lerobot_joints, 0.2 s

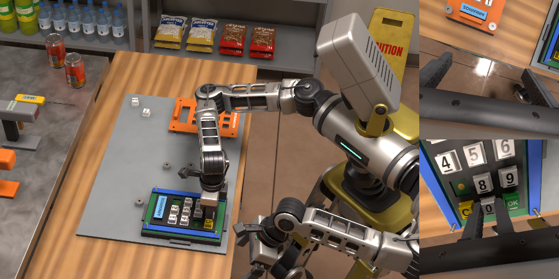R joints 69 51 -72 110 -102 96 103, 415 -211 58, 0 0 -100, -72 -70 0, 19. L joints 108 30 -94 88 -83 72 -160, 540 64 234, 33 -27 -90, -64 -77 0, 110. Torso joints 413. Base. Camera 1146 654 1472, -45 -55 -70, -79 61 3
{"right_j1.pos": 69.3, "right_j2.pos": 50.8, "right_j3.pos": -71.9, "right_j4.pos": 110.5, "right_j5.pos": -101.7, "right_j6.pos": 96.0, "right_j7.pos": 102.8, "right_grip.pos": 17, "left_j1.pos": 108.0, "left_j2.pos": 30.3, "left_j3.pos": -93.8, "left_j4.pos": 88.4, "left_j5.pos": -83.0, "left_j6.pos": 71.6, "left_j7.pos": -160.2, "left_grip.pos": 100, "t1.pos": 413.1, "forward.pos": 0.0, "left.pos": 0.0, "turn_left.pos": 0.0}

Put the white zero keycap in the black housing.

{"right_j1.pos": 69.0, "right_j2.pos": 50.7, "right_j3.pos": -72.1, "right_j4.pos": 110.4, "right_j5.pos": -102.1, "right_j6.pos": 95.6, "right_j7.pos": 102.7, "right_grip.pos": 0, "left_j1.pos": 108.0, "left_j2.pos": 30.2, "left_j3.pos": -93.8, "left_j4.pos": 88.3, "left_j5.pos": -83.0, "left_j6.pos": 71.6, "left_j7.pos": -160.2, "left_grip.pos": 100, "t1.pos": 413.1, "forward.pos": -0.3, "left.pos": 0.0, "turn_left.pos": 0.0}
